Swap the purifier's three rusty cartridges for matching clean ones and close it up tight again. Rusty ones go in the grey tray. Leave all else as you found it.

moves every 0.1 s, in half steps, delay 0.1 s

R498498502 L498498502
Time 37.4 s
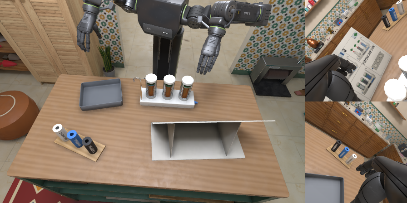C553 R436612415500600500461500408081t513490603i518589604m503590605r489590602l476588586e414573506 L552619392500600500539500592080t513510603i518411604m503410605r489410602l476412586e622598453

R498494502 L498494502
R498482502e500484498 L500482504e498482498
R500466504e500466498 L500466504e500466500
R500448504e500450498 L500446504e500448500
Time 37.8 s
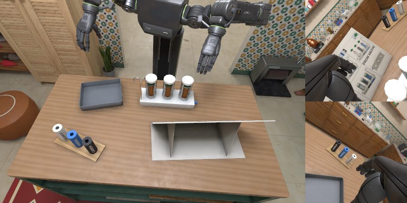C553 R436610415500600500461500408081t513490603i518589604m503590605r489590602l476588586e414571506 L552617392500600500539500592080t513510603i518411604m503410605r489410602l476412586e622596453

R500434504e502444498 L498434504e496438498
R498432504e502444498 L498432502e496438498
R498438502e502446498 L498438502e498440498
R500444502e502446498 L500442502e498444498
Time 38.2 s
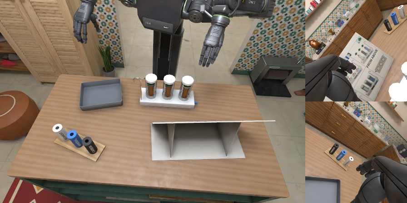C553 R436600415500600500461500408081t513490603i518589604m503590605r489590602l476588586e414561506 L552606392500600500539500592080t513510603i518411604m503410605r489410602l476412586e622586453

R500446502e502446498 L500444502e498444498
R500444504e500446498 L500444504e498446498
R500444504e500446498 L498444504e500444498
R498452504e498446498 L498452504e500446500
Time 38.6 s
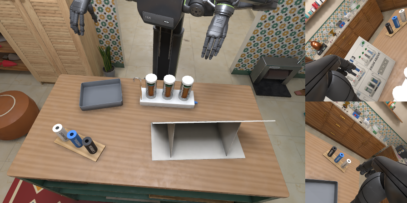C553 R436590415500600500461500408081t513490603i518589604m503590605r489590602l476588586e414552506 L553597392500600500539500592080t513510603i518411604m503410605r489410602l476412586e622577453

R498466502e498456498 L498464502e502456500
hold
hold
hold
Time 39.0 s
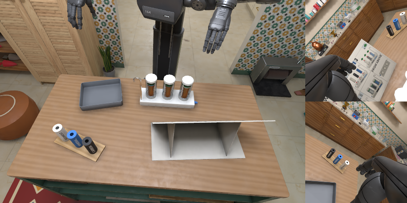C553 R436587415500600500461500408081t513490603i518589604m503590605r489590602l476588586e414547506 L552593392500600500539500592080t513510603i518411604m503410605r489410602l476412586e622572453

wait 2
E499500
E485501
E461502
E439504
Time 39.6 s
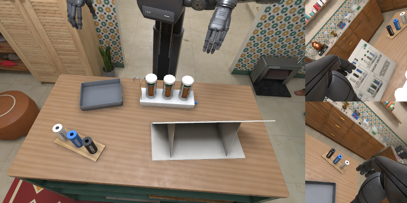C553 R436586415500600500461500408081t513490603i518589604m503590605r489590602l476588586e414547506 L552593392500600500539500592080t513510603i518411604m503410605r489410602l476412586e622572453

E435504
E453503
hold
hold
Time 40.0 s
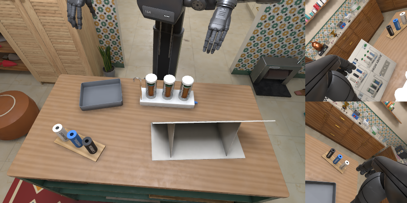C553 R436586415500600500461500408081t513490603i518589604m503590605r489590602l476588586e414547506 L552593392500600500539500592080t513510603i518411604m503410605r489410602l476412586e622572453

hold
hold
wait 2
B501500501
B505502509
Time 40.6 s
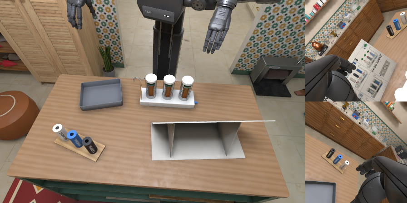C553 R436586415500600500461500408081t513490603i518589604m503590605r489590602l476588586e414547506 L552593392500600500539500592080t513510603i518411604m503410605r489410602l476412586e622572453

B512505525
B520509542
B527513556
B531515564
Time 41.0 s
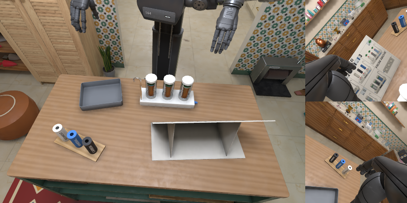C553 R446586402500600500469500405081t513490603i518589604m503590605r489590602l476588586e417547486 L564592389500600500531500595080t513510603i518411604m503410605r489410602l476412586e630572456

B533516567
B531515564
B527513556
B520510542
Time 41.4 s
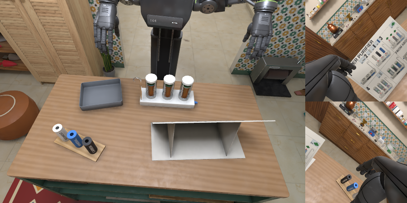C553 R474587375500600501487501401081t513490603i518589604m503590605r489590602l476588586e428547454 L592593384500600500512500599080t513510603i518411604m503410605r489410602l476412586e643572463

B512506525
hold
hold
hold
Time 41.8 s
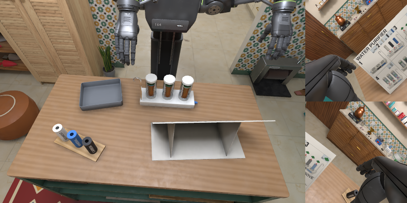C553 R484586368500600500494500400081t513490603i518589604m503590605r489590602l476588586e432547447 L601593385499600500506500600080t513510603i518411604m503410605r489410602l476412586e646572466

R498500502
hold
hold
hold
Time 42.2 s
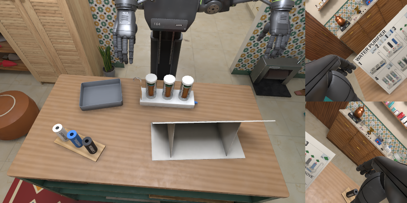C553 R483586368500600500494500400081t513490603i518589604m503590605r489590602l476588586e432547447 L601593385500600500506500600080t513510603i518411604m503410605r489410602l476412586e646572465

hold
hold
hold
hold
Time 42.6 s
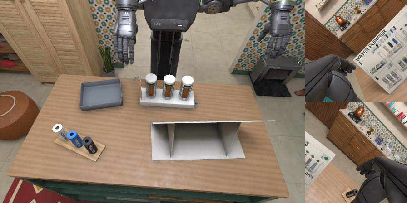C553 R483586368500600500494500400081t513490603i518589604m503590605r489590602l476588586e432547447 L601593385500600500506500600080t513510603i518411604m503410605r489410602l476412586e646572465

hold
hold
hold
Li501500500r500506501l500501500
Lm501500500r500528499l501515506
